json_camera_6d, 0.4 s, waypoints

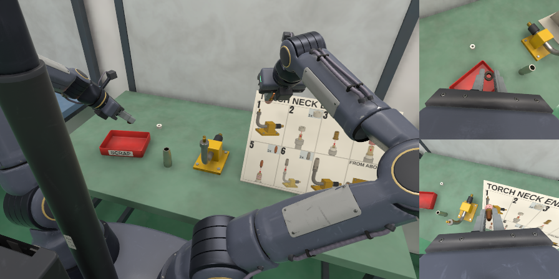R 172 -120 773, -6 24 97, 100 -3 7, 14. L -281 -75 979, 50 39 78, 62 46 -63, 20. Base. Camera 662, 1 -81 -59
{"right": {"position": [0.172, -0.120, 0.773], "rotation": [-0.048, -0.970, 0.239, 0.997, -0.033, 0.068], "gripper": 0.014}, "left": {"position": [-0.281, -0.075, 0.979], "rotation": [0.601, -0.799, 0.010, 0.624, 0.461, -0.631], "gripper": 0.020}, "base": [0.000, 0.000, 0.000]}

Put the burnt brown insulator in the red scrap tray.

{"right": {"position": [0.172, -0.120, 0.773], "rotation": [-0.048, -0.970, 0.238, 0.997, -0.032, 0.068], "gripper": 0.007}, "left": {"position": [-0.313, -0.022, 1.039], "rotation": [0.544, -0.834, 0.085, 0.725, 0.417, -0.548], "gripper": 0.012}, "base": [0.000, 0.000, 0.000]}
